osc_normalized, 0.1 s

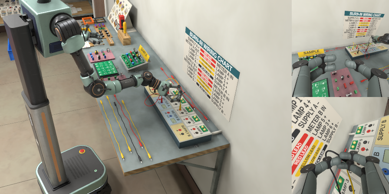R 594 -488 164, 62 -66 -43, -72 -25 -65, 0, tips 0 -6 129, 12 6 130, -12 -1 128. L 423 147 323, 77 -54 -33, -57 -82 0, 18, tips 0 18 130, 12 -17 130, -12 -17 130. Base. Camera -382 -1540 1197, 46 67 -59, 82 -57 0

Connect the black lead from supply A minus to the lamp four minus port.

[0.022, -0.024, -0.076, -0.032, -0.004, 0.012, 0.99, 0.000, 0.000, 0.000, 0.000, 0.000, 0.000, 0.000, 0.000, 0.000, 0.000, 0.000, 0.000, 0.000, 0.000, 0.000, 0.71, 0.000, 0.000, 0.000, 0.000, 0.000, 0.000, 0.000, 0.000, 0.000, 0.000, 0.000, 0.000]
